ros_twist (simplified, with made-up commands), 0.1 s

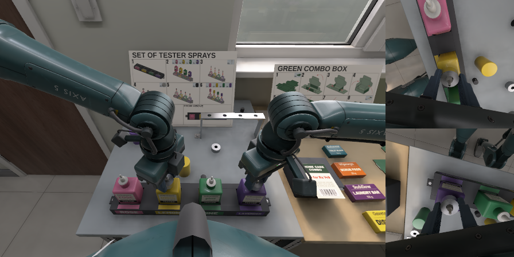R 316 -156 125, 0 1 -100, -45 90 1, 32. L 319 63 125, 0 0 -100, 89 -45 0, 33. Base. Head 0 45. Camera 111 0 507, 71 0 -70, 0 -100 0

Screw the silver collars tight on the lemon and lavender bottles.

right_twist: {linear: {x: 0.004, y: -0.001, z: -0.002}, angular: {x: -0.01, y: 0.04, z: -1.99}}
right_gripper: {position: 0.001}
left_twist: {linear: {x: 0.000, y: 0.000, z: 0.000}, angular: {x: 0.00, y: 0.00, z: -0.22}}
left_gripper: {position: 0.000}
cmd_vel: {linear: {x: 0.000, y: 0.000}, angular: {z: 0.00}}
head: {pan: 0.00, tilt: 0.00}
